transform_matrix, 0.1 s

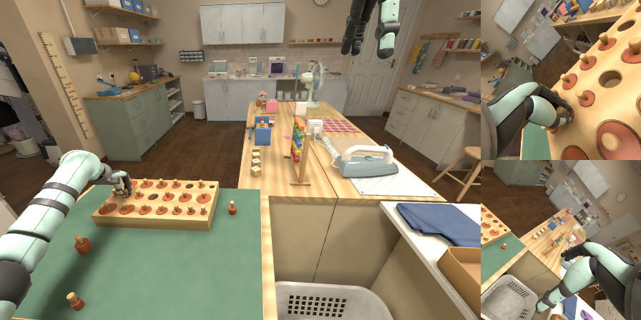R 464 -99 508, 0 0 -100, 100 0 0, 81, tips 13 -10 103, 18 89 104, 3 90 105. L 661 489 73, 0 0 -100, -99 -11 0, 4, tips 13 -31 105, 21 -47 106, 5 -48 106. Base. Head 7 20. Camera 179 13 512, 86 12 -50, 13 -99 -2
right matrix: -0.001 1.000 0.002 0.464 1.000 0.001 -0.005 -0.099 -0.005 0.002 -1.000 0.508; gripper: 0.081; thumb: 0.013 -0.010 0.103; index: 0.018 0.089 0.104; middle: 0.003 0.090 0.105
left matrix: 0.105 -0.994 -0.001 0.661 -0.994 -0.105 -0.001 0.489 0.001 0.001 -1.000 0.073; gripper: 0.004; thumb: 0.013 -0.031 0.105; index: 0.021 -0.047 0.106; middle: 0.005 -0.048 0.106
base: 0.000 0.000 0.000
head: 0.129 0.354

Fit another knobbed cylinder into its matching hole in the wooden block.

right matrix: -0.001 1.000 0.003 0.464 1.000 0.001 -0.004 -0.098 -0.004 0.003 -1.000 0.508
left matrix: 0.114 -0.994 -0.001 0.662 -0.994 -0.114 -0.002 0.489 0.002 0.001 -1.000 0.073; gripper: 0.008; thumb: 0.013 -0.028 0.105; index: 0.021 -0.049 0.106; middle: 0.005 -0.050 0.106
head: 0.127 0.355
